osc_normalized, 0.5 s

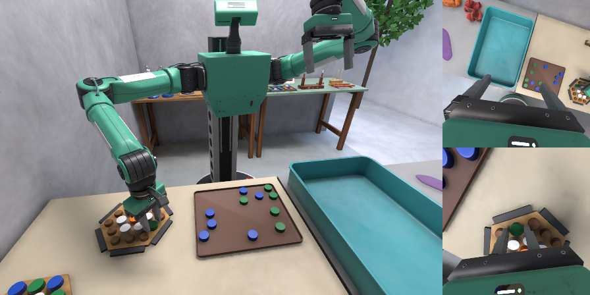R 612 -467 812, -1 0 -100, 67 -74 -1, 34. L 620 58 1230, 39 1 -92, -4 -100 -3, 110. Base. Camera 1081 -391 1313, -83 26 -50, 30 95 -1

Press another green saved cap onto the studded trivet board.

[-0.016, 0.308, 0.186, 0.000, 0.000, 0.000, 0.27, 0.000, 0.000, 0.000, 0.000, 0.000, 0.000, -1.00, 0.000, 0.000, 0.000]
